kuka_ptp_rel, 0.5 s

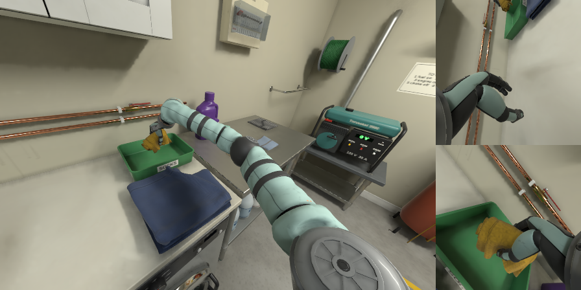R joints 84 51 -51 60 89 -74 37, 718 -260 143, 7 2 -100, 98 16 7, 22, tips 12 23 105, 18 57 106, 3 58 106. L joints 70 95 -48 128 88 -68 36, 495 291 175, 31 30 -90, -79 61 -7, 44, tips 13 -11 104, 17 -68 105, 3 -68 105. Torso joints 215. Base. Head -42 24. Camera 147 -62 485, 60 -61 -51, -66 -74 11

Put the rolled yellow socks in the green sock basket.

R: PTP_REL {A1 0.20, A2 -9.45, A3 -0.38, A4 -17.65, A5 -4.33, A6 8.53, A7 -9.27}
R: GRIP(6.5)
L: PTP_REL {A1 0.02, A2 0.03, A3 0.01, A4 0.07, A5 0.01, A6 -0.03, A7 0.06}
L: GRIP(44.2)
